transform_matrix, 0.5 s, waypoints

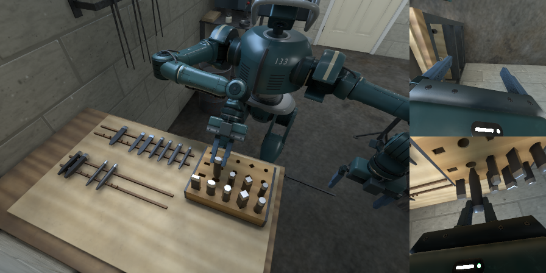R 528 43 171, 69 13 -71, -19 98 0, 24. L 379 420 114, 0 0 -100, 0 100 0, 110. Base. Camera 852 190 664, -58 -35 -74, -53 85 1
right matrix: -0.696 -0.186 0.693 0.528 -0.133 0.983 0.129 0.043 -0.705 -0.002 -0.709 0.171; gripper: 0.024
left matrix: -1.000 0.000 -0.001 0.379 0.000 1.000 0.000 0.420 0.001 0.000 -1.000 0.114; gripper: 0.110
base: 0.000 0.000 0.000

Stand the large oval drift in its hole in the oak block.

right matrix: -0.696 -0.185 0.694 0.529 -0.131 0.983 0.131 0.041 -0.706 0.000 -0.708 0.163; gripper: 0.000
left matrix: -1.000 0.000 0.000 0.377 0.000 1.000 -0.001 0.420 0.000 -0.001 -1.000 0.114
